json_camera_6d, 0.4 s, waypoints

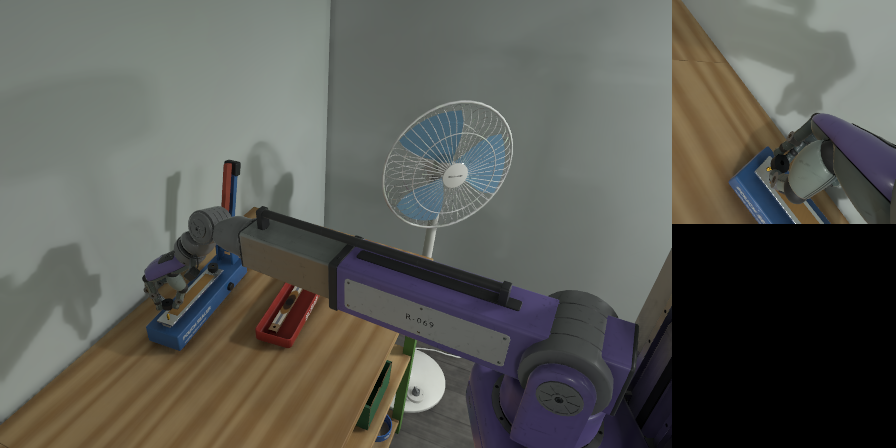R -360 168 1063, -4 83 56, -100 -8 5, 17, tips 15 30 122, 24 62 123, 6 62 123, -8 29 65, -16 31 56. Base. Camera 860, 4 -83 -56
{"arm": {"position": [-0.360, 0.168, 1.063], "rotation": [-0.087, 0.552, -0.829, -0.996, -0.079, 0.052], "gripper": 0.017, "thumb": [0.015, 0.030, 0.122], "index": [0.024, 0.062, 0.123], "middle": [0.006, 0.062, 0.123], "ring": [-0.008, 0.029, 0.065], "little": [-0.016, 0.031, 0.056]}, "base": [0.000, 0.000, 0.000]}

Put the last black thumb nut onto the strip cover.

{"arm": {"position": [-0.367, 0.170, 1.078], "rotation": [-0.014, 0.559, -0.829, -0.999, -0.042, -0.011], "gripper": 0.002, "thumb": [0.017, 0.048, 0.115], "index": [0.022, 0.053, 0.121], "middle": [0.006, 0.055, 0.120], "ring": [-0.008, 0.029, 0.064], "little": [-0.016, 0.031, 0.057]}, "base": [0.000, 0.000, 0.000]}
